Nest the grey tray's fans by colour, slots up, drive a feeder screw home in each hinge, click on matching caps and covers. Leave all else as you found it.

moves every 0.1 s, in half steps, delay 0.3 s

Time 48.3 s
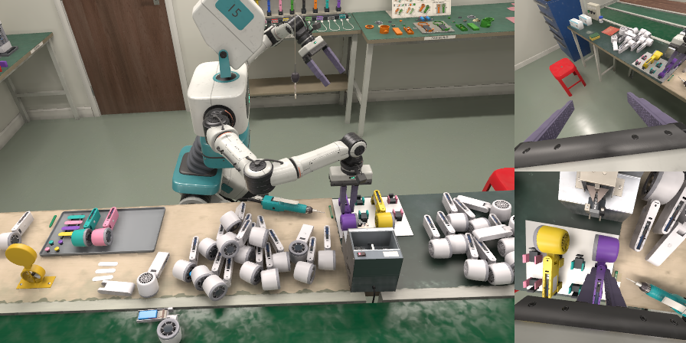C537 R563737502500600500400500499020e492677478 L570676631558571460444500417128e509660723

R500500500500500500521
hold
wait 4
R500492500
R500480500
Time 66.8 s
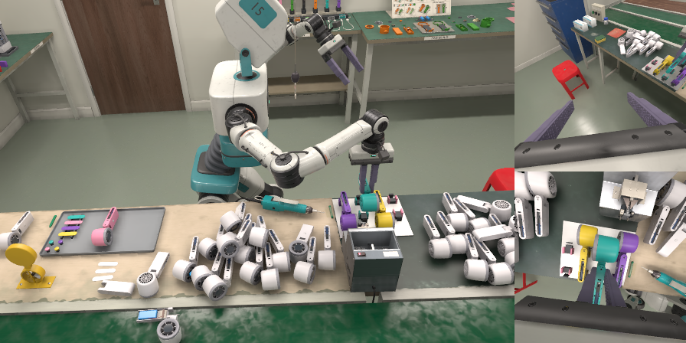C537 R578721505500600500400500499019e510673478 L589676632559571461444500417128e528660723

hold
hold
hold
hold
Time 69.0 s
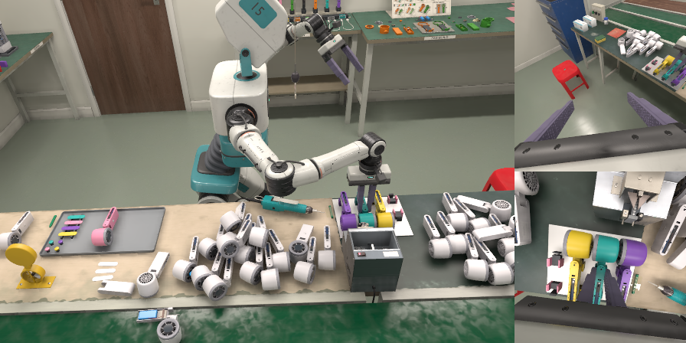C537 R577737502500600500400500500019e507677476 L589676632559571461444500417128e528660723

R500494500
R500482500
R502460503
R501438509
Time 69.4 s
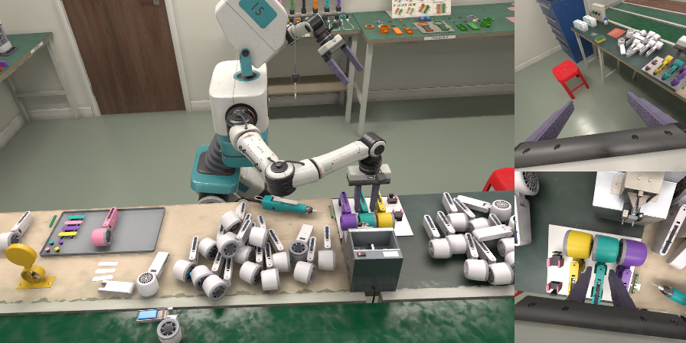C537 R577737502500600500400500500040e507677476 L589676632559571461444500417128e528660723

R504436531e520476511
R510454561
R512472581
R512482584
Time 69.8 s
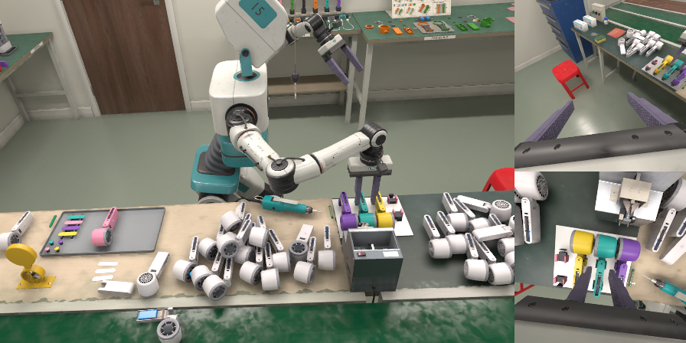C537 R578726505501600500400501500040e509674477 L589676632559571461444500417128e528660723

R510486571
R508490548
R504494527
R502498511
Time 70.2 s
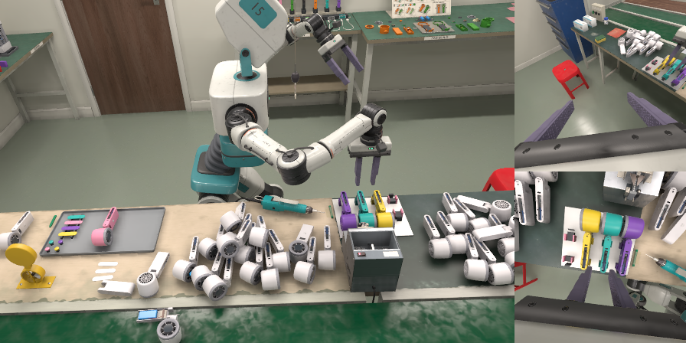C537 R580721522500600500400500500040e519671483 L589676632559571461444500417128e528660723

hold
hold
hold
B499500500
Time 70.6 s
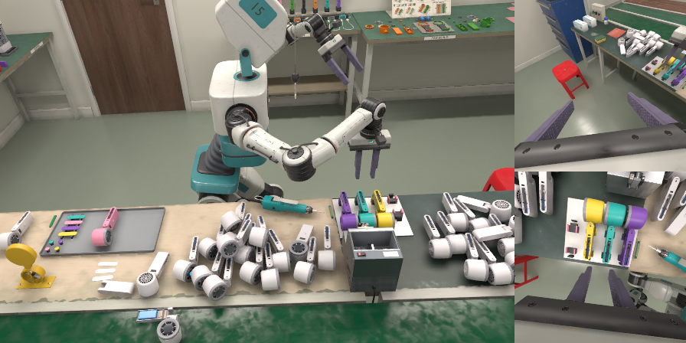C537 R581720526500600500400500500040e521671485 L589676632559571461444500417128e528660723

B496500500
B490500500
B484500500
B478500500
B473500500
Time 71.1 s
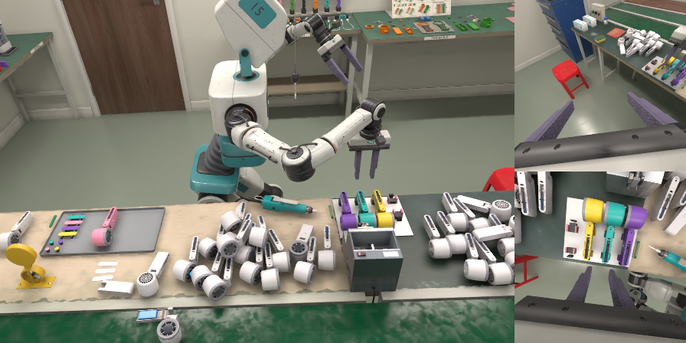C537 R579720526500600500400500500040e519671485 L587676632558571461444500417128e526660723

B469500500
B464500501
B459500501
B454500500
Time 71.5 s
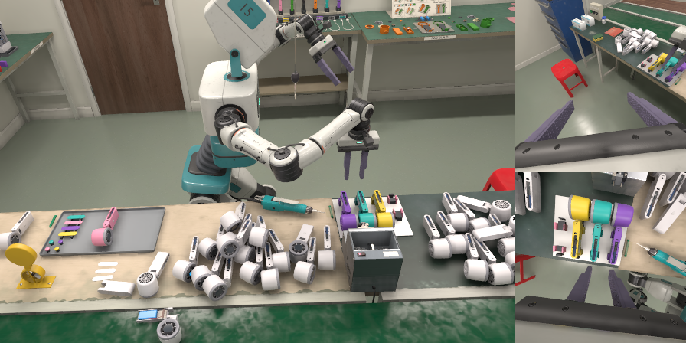C537 R570720526500600500400500500040e511671485 L578676633558571461444500417128e518660724

B450500500
B447500500
B443500501
B439500501
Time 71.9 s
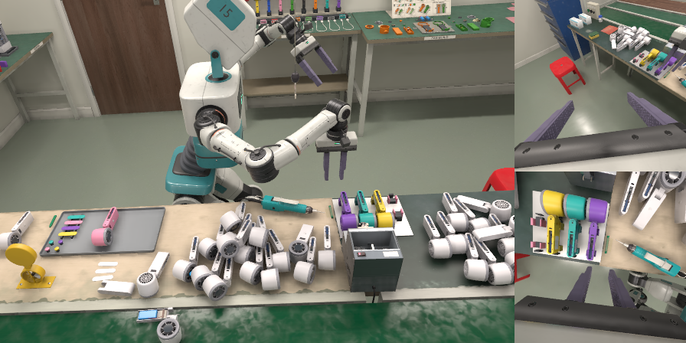C537 R551720526500600500400500500040e494671485 L559676633559571461444500417128e501660724

B436500501
B434500500
B432500500
B430500500
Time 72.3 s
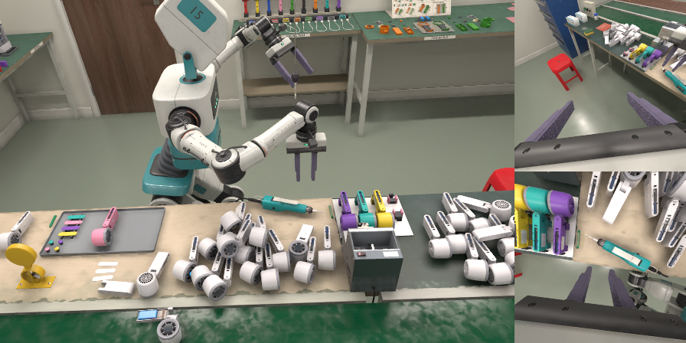C537 R522720527500600500400500499040e462671485 L530676634559571461445500417128e468660724

B428500501
B427500501
B426500501
B426500500
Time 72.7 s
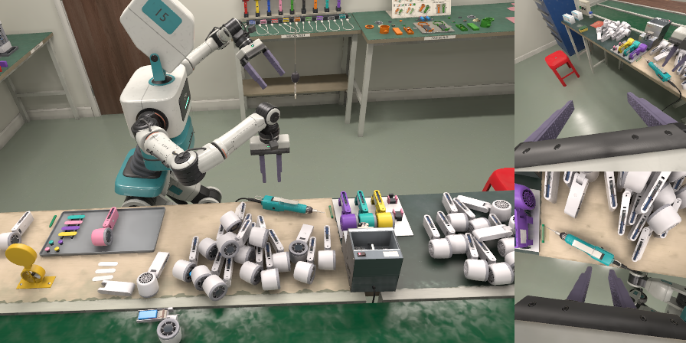C537 R496720527500600500400500499040e440671486 L503676634559571461445500417128e446660725

B426500500
B426500501
B427500501
B429500500
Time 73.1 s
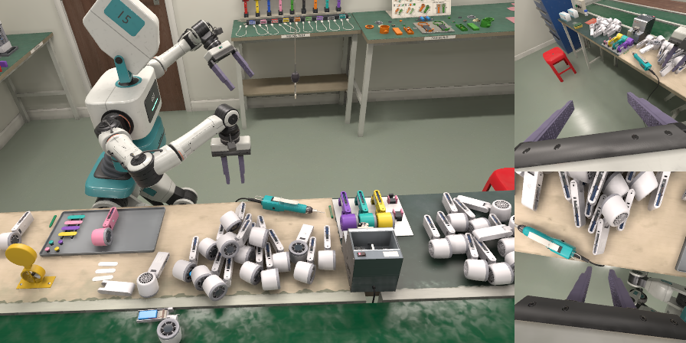C537 R460720528500600500400500499040e399671486 L467676635559571461445500417128e405660725

R500500500 B431500500
B432500501
B434500501
B437500501
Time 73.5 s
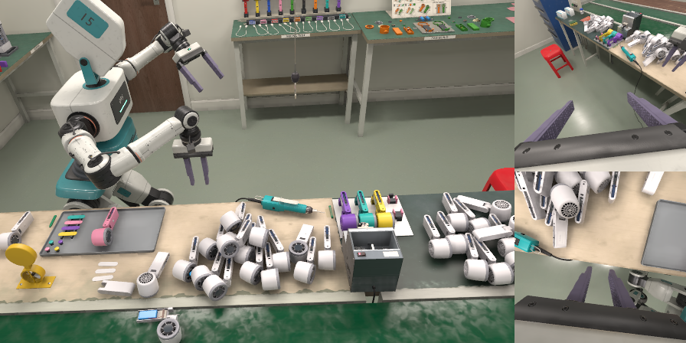C537 R432720528501600500400501499040e376671486 L439676635559571461445500417128e381660726

B441500500
B444500500
B448500500
B452500501
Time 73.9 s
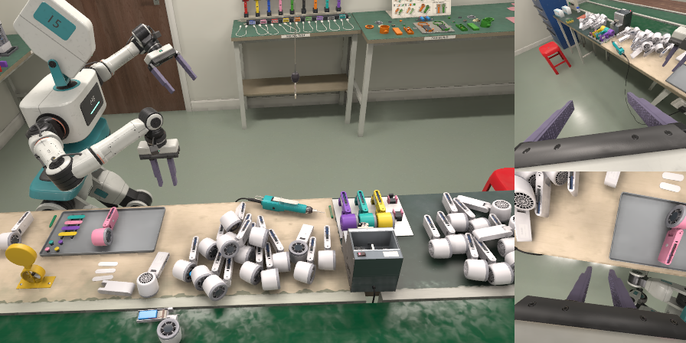C537 R404720529501600500400501499040e347671487 L411675635559571461445500416128e352660726

B456500501
B460500500
B465500500
B471500500
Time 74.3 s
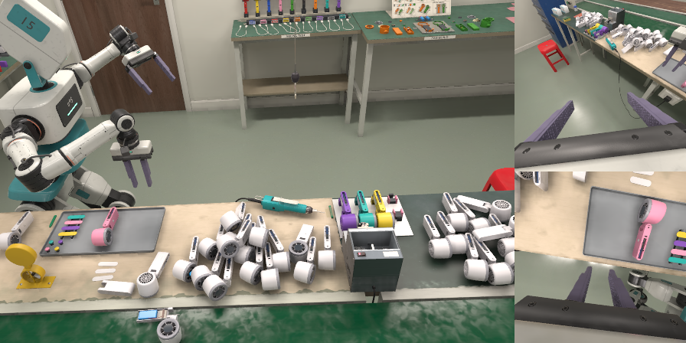C537 R379720529501600500400501499040e320671487 L386676636559571461445500416128e324660726

B476500500
B481500500
B486500500
B491500500
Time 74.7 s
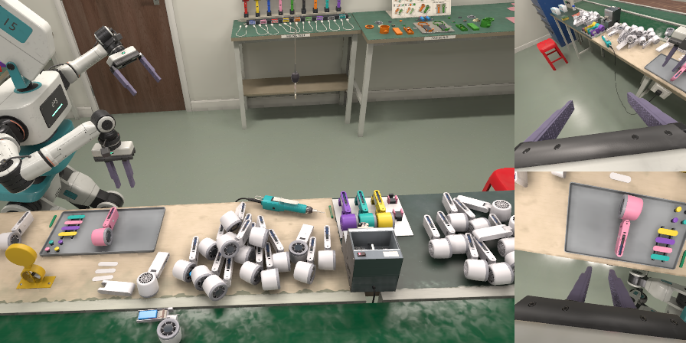C537 R366720529501600500400501499040e306671487 L373676636559571461445500416128e311660726

hold
hold
hold
hold
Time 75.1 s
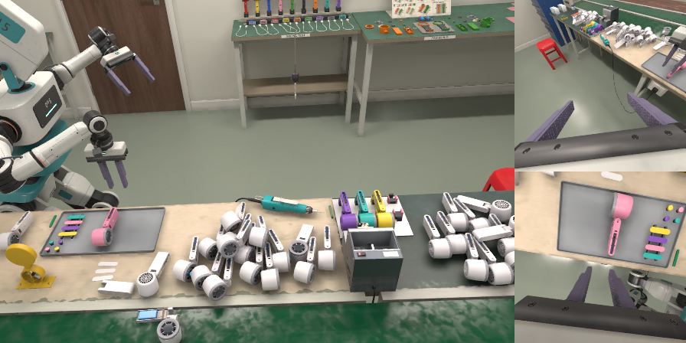C537 R362720529501600500400501499040e302671487 L368675636559571461445500416128e307660726

hold
R496504483
R492508464497500499500
R486514437494502499500
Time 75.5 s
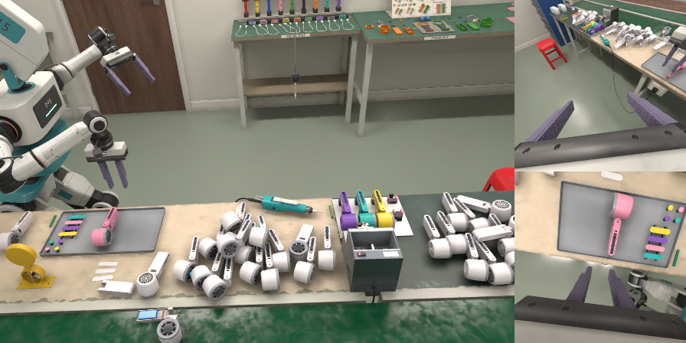C537 R362720529500600500400500499040e302671487 L369676636559571461445500416128e307660726

R480520414493502500500
R478524404493500500500
R479522405493500500500
R485516428493502500500
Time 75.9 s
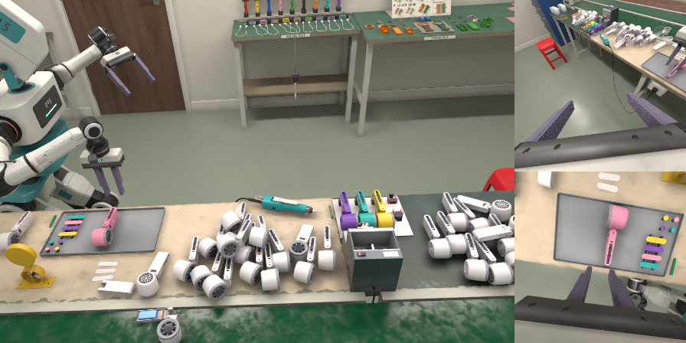C537 R360722519501600497400501499040e298672484 L369676636559571461445500416128e307660726

R490510454
R494504477
hold
R500500500
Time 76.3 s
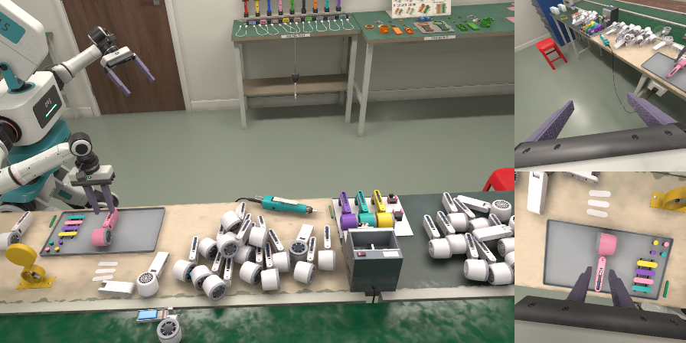C537 R355727500501600493400501500040e287675478 L369676636559571461445500416128e307660726

hold
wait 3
R501512502
R501526502498500501500
R500542500
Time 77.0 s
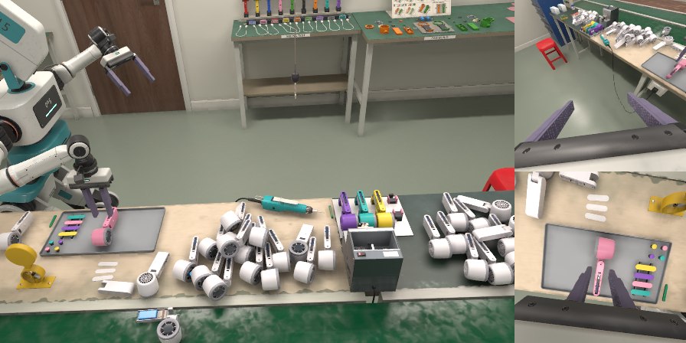C537 R355727499501600492400501500040e286675478 L369676636559571461445500416128e307660726

R500550500
R499546498
R499532498
R500514500
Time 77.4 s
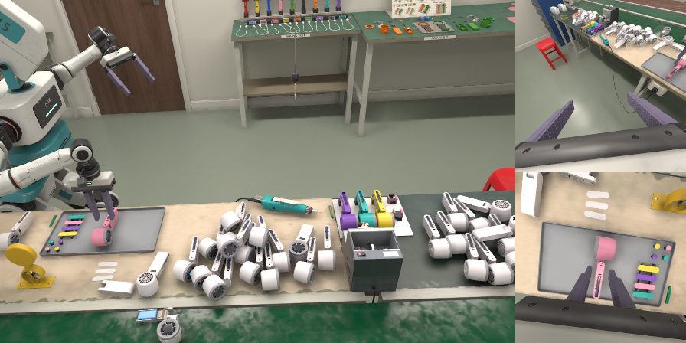C537 R355734500500600492400500500040e286677478 L369676636559571461445500416128e307660726

R500504500
hold
R500500500500500500492
hold
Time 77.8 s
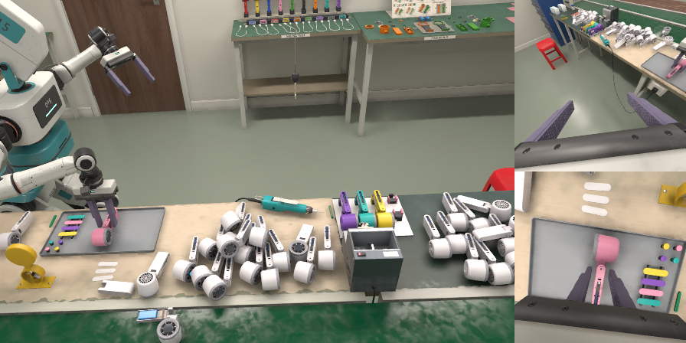C537 R355739500500600492400500500040e286678477 L369676636559571461445500416128e307660726

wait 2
R502500499500500500492
hold
R500500500500500500492
hold
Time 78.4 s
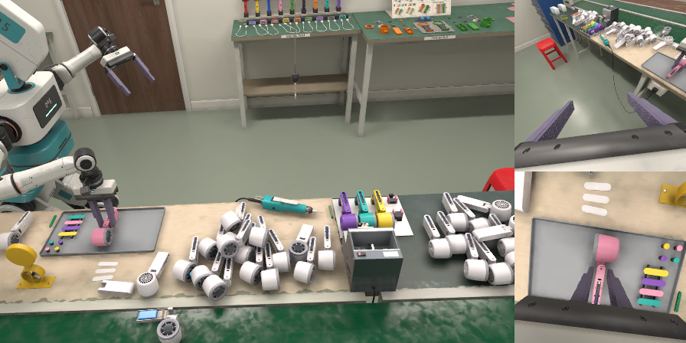C537 R355739500500600492400500500027e286678477 L369676636559571461445500416128e307660726

R500500500500500500492
hold
R500500500501500502492
hold
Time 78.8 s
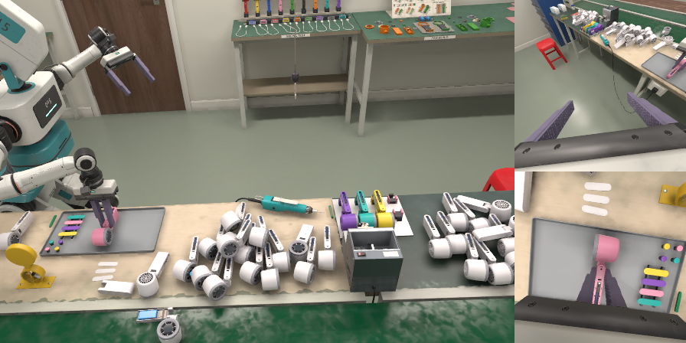C537 R355739499500600492400500500020e286678477 L369676636559571461445500416128e307660726

R500500500500500500500
hold
hold
R500482500
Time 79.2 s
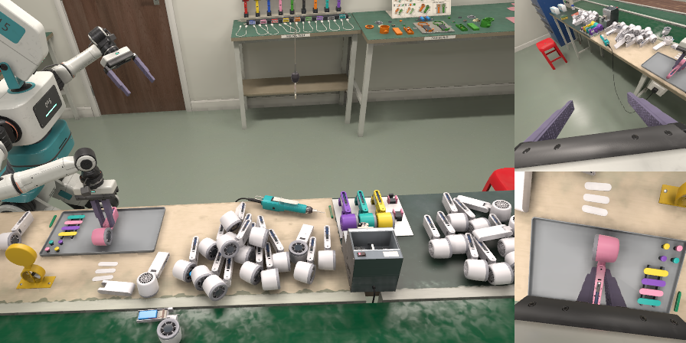C537 R355739499500600492400500500019e286678477 L369676636559571461445500416128e307660726

R500462500
R500430500
R501412509e512472506
R509428545503500501500
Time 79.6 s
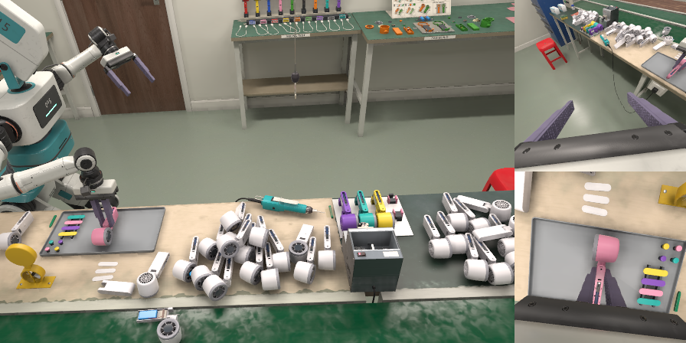C537 R355737499500600492400500500019e286677477 L369676636559571461445500416128e307660726

R517460581506500501500
R522484599508500502500
R522492599510500500500
R516498579507500500500
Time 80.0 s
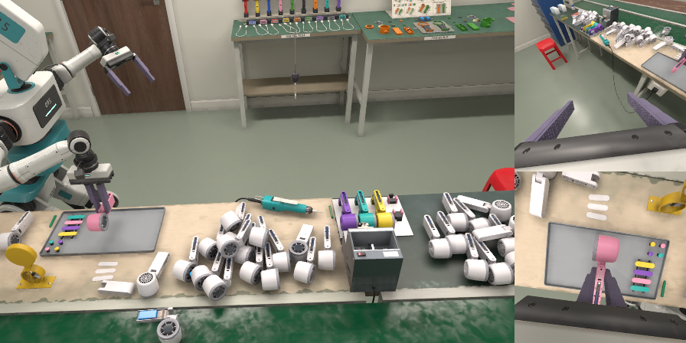C537 R356722506500600494400500500019e292673480 L369675636559571461445500416128e307660726

R511498551504500499500
R505500525
hold
hold
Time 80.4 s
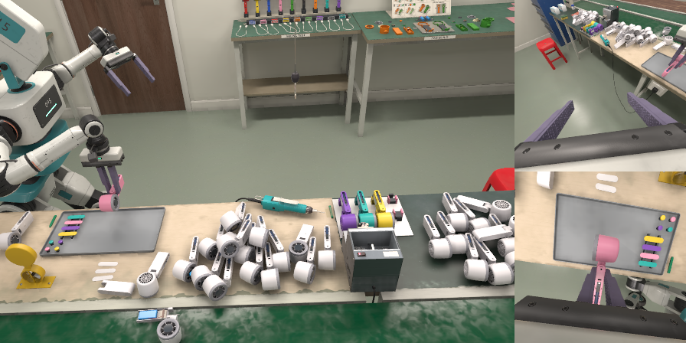C537 R360720523499600498400499500019e300672485 L369676636559571461445500416128e307660726

R500498500
hold
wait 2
B501500500
B505500500
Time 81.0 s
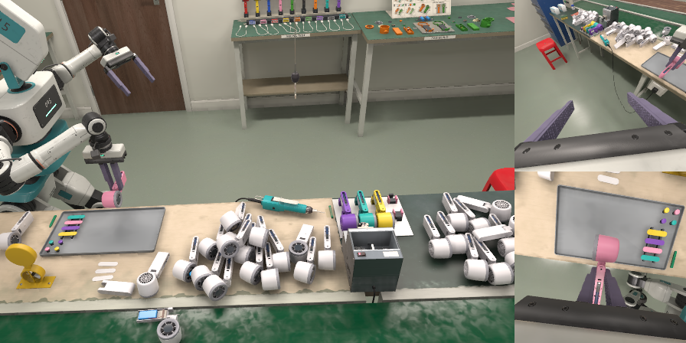C537 R361720526500600499400500500019e301672486 L369676636559571461445500416128e307660726

B510500500
B514500500
B519500500
B524500500
B529500500
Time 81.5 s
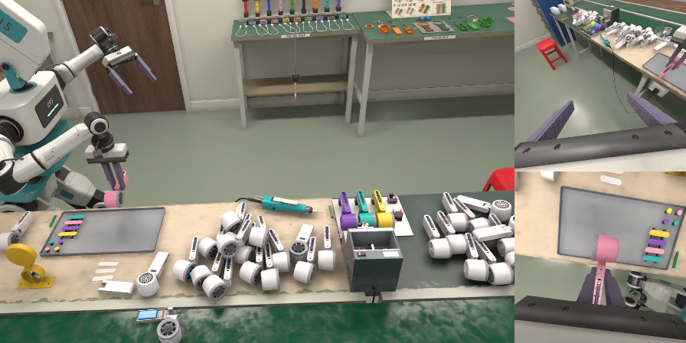C537 R365720526500600499400500500019e305672486 L372676636559571461445500416128e310660726

B533500500
B537500500
B541500500
B545500500
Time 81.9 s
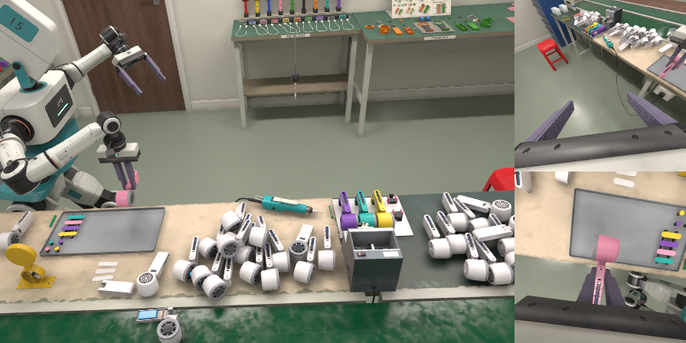C537 R375720526500600499400500500019e313672486 L383676636559571461445500416128e319660726

B549500500
B553500501
B557500501
B560500500
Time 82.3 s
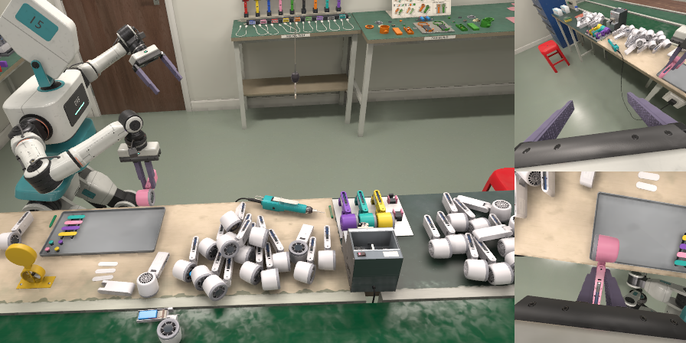C537 R396720526500600499400500500019e336672486 L404675636559571461445500416128e342660726

B562500500
B564500500
B567500500
B569500500
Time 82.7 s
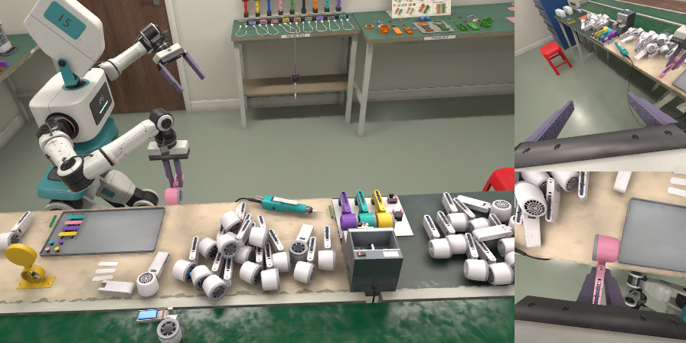C537 R422720526500600499400500500019e362672486 L430676636559571461445500416128e368660726

B571500500
B572500500
B574500500
B574500501
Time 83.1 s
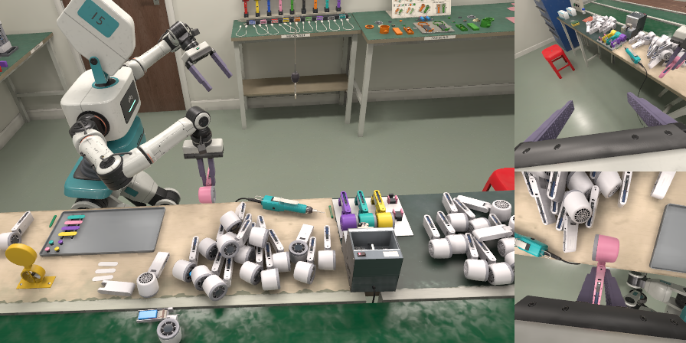C537 R452720526500600499400500500019e392672486 L460676636559571461445500416128e398660726

B575500501
B575500500
B575500500
B574500500
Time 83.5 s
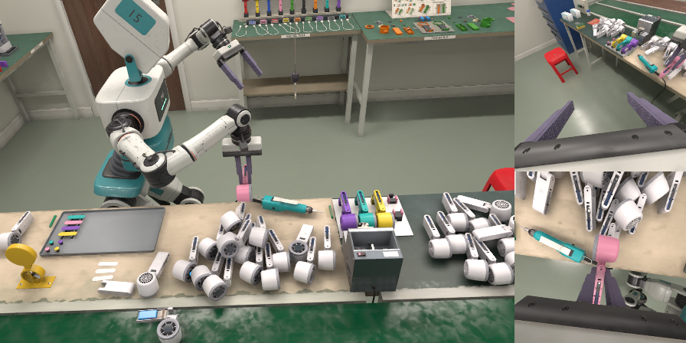C537 R481720526500600499400500500019e417672486 L488676636559571462446500416128e422660726

B573500500
B572500500
B570500500
B569500501
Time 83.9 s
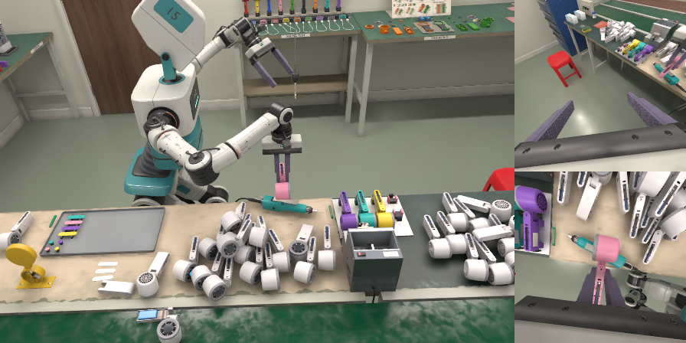C537 R517720526500600499400500500019e458672486 L525676636559571461445500416128e462660726

B567500501
B564500500
B562500500
B559500500
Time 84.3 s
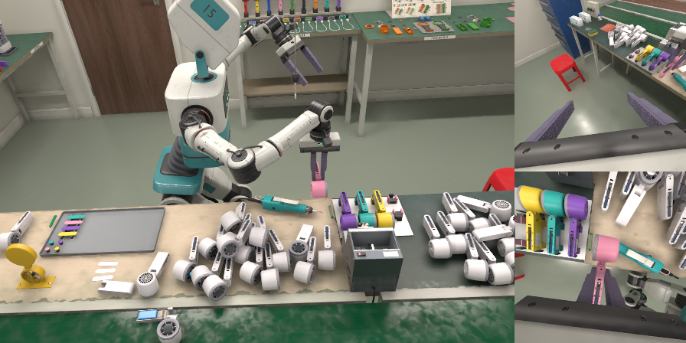C537 R548720527500600499400500500019e488672486 L555676636559571462446500416128e492660726

B556500500
B552500500
B549500500
B545500500
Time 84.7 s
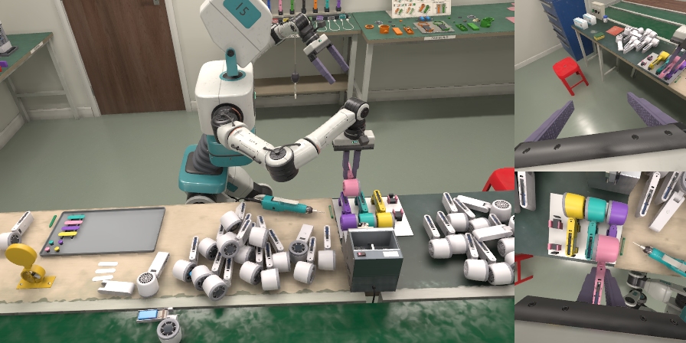C537 R574720527499600499400499500019e514672486 L581676636559571462446500416128e518660726

B541500500
B536500500
B532500500
B528500500
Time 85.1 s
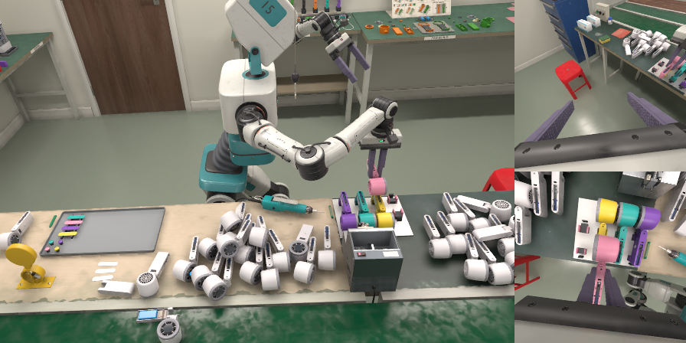C537 R594720527499600499400499500019e534672486 L601676636559571462446500416128e538660726

B523500500
B518500500
B514500500
B509500501
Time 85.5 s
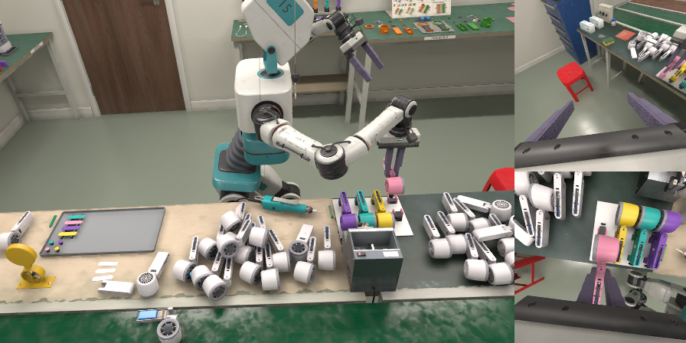C537 R606721527499600499400499500019e547672486 L614676636559571462446500416128e551660726

B504500501
hold
hold
hold
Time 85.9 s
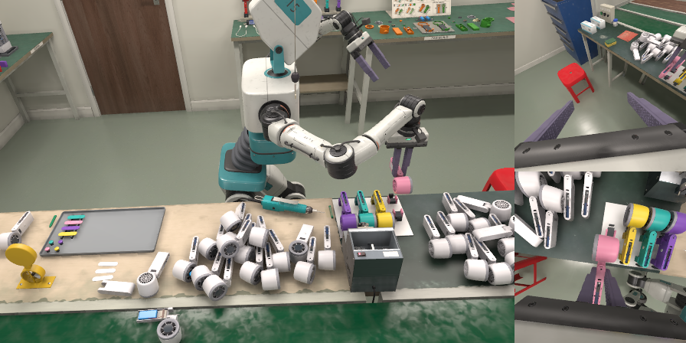C537 R611721527499600499400499500019e551672486 L618676636559571462446500416128e555660726

hold
R498500487
R495500472
R491502448
R486504427
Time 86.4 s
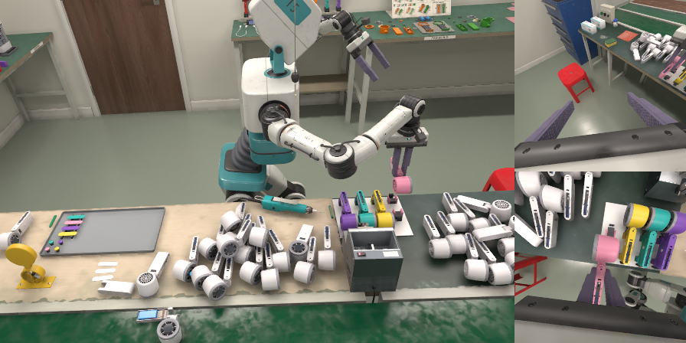C537 R610720527500600499400500500019e551672486 L618676636559571462446500416128e555660726

R485504418
R486502420
R490500439
R493500461
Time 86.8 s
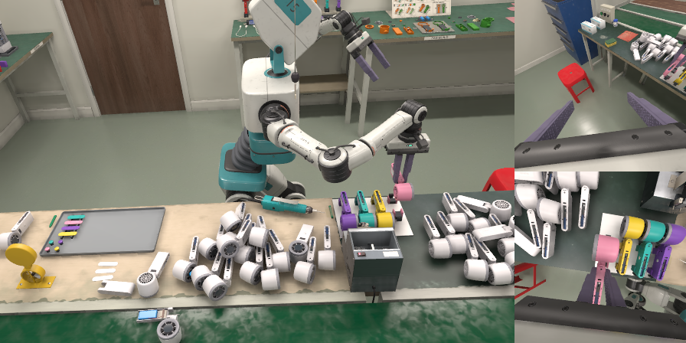C537 R609721516500600500400500499019e545673483 L618676637559571462446500416128e555660726

R498500482
hold
hold
hold
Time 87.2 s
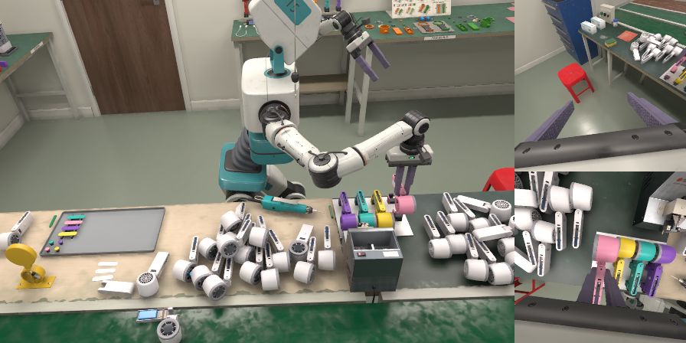C537 R606722503500600500400500499019e538674479 L618676636559571462446500416128e555660726

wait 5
R498498501
hold
hold
hold
R500512500
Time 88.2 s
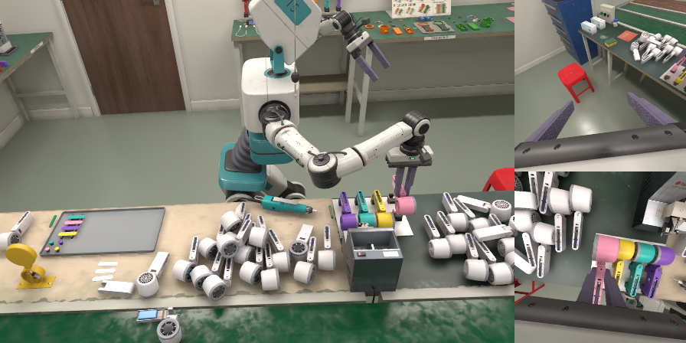C537 R606721503500600499400500500019e538674479 L618676636559571462446500416128e555660726

R499528498500502500500
R499546498
R499554498502500499500
R499552498
R500540500
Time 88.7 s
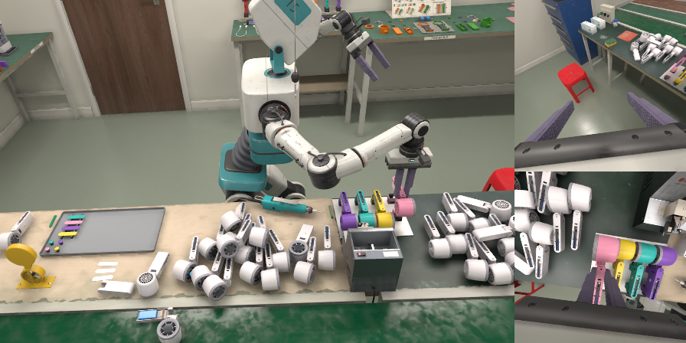C537 R606726503500600499400500500019e537676478 L618676636559571462446500416128e555660726

R500528500
R500518500
R500508500
hold
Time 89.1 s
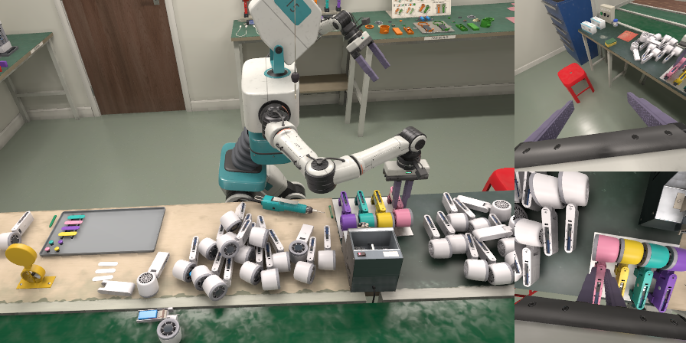C537 R606736502500600500400500500019e536678478 L618676636559571462446500416128e555660726

hold
R500502500500500500521
hold
hold
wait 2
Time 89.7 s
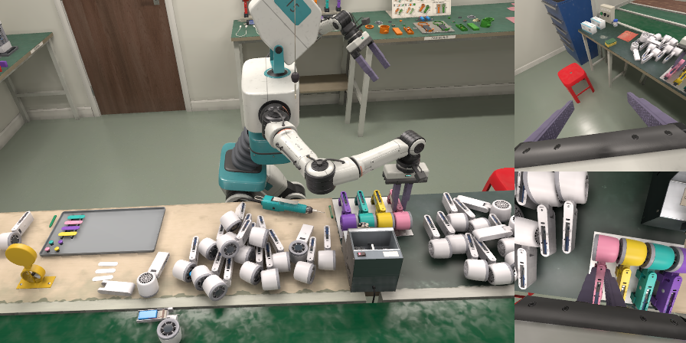C537 R606738502500600500400500500019e536678478 L618676636559571462446500416128e555660726

hold
R500492500
R500478500
R501458504502502499500
R500436510504502499500
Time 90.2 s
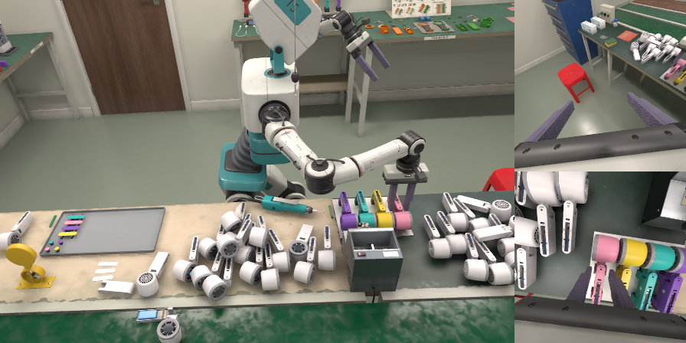C537 R606738502500600500400500500040e535678478 L618676636559571462446500416128e555660726

R499438527516504499535
R499462552531510496500
R496484568540514494500e474500491
R496490576544514494500e468500488
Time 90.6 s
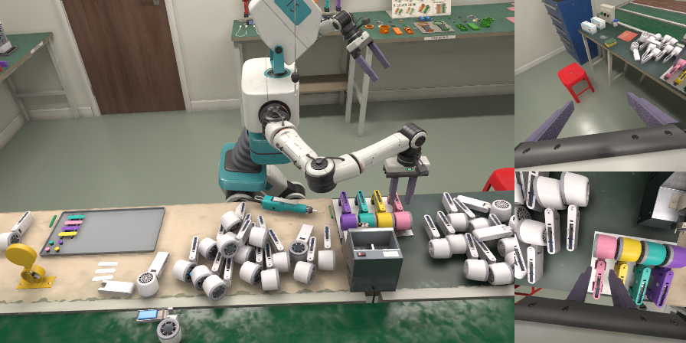C537 R606727504501600503400501501040e536676478 L618676636559571462446500416128e555660726

R498488579546514493500
R498486579548514492500
R498484579548514492500
R500484578546516493500
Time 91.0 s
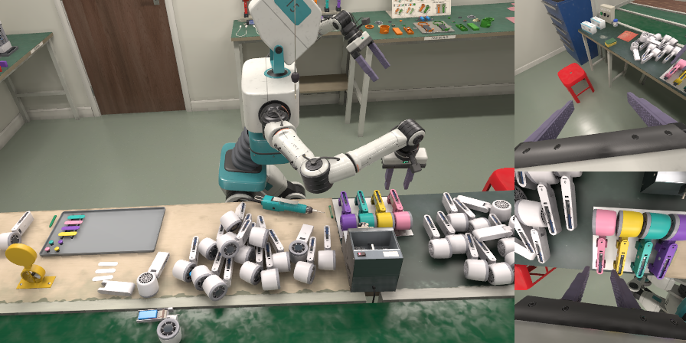C537 R605723517506596528401503510061e532676476 L618676636559571462446500416128e555660726

R499484573544514494500
R498484564542512493500
R500486549533510495500
R500492532522508497500
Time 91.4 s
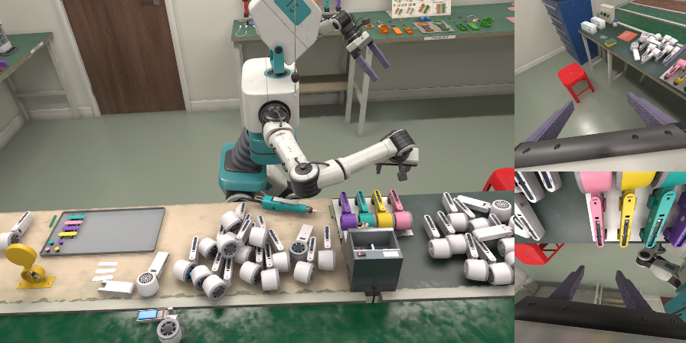C537 R605720534516580557403503523075e524678474 L618676636559571462446500416128e555660726

R501496519513504498500
hold
hold
hold
